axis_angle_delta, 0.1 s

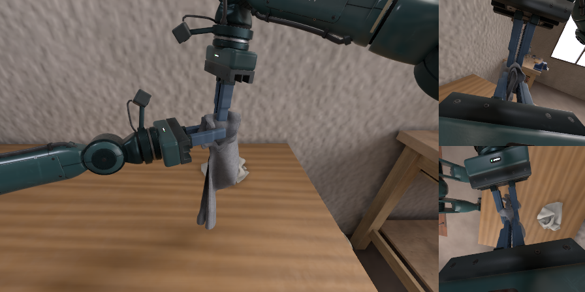R 488 -2 1167, -6 14 -99, 91 42 0, 5. L 481 6 1132, 41 -91 0, -91 -41 1, 18. Base. Head 0 31. Camera 119 0 1315, 85 0 -52, 0 -100 0

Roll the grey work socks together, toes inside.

right position: 0.0 0.0 0.0; rotation: 0.19 -0.21 -0.96 0.1; gripper: 0.0
left position: 0.0 0.0 0.0; rotation: -0.10 -0.97 -0.22 0.1; gripper: 1.0
base: 0.0 0.0 0.0
head: 0.0 0.1
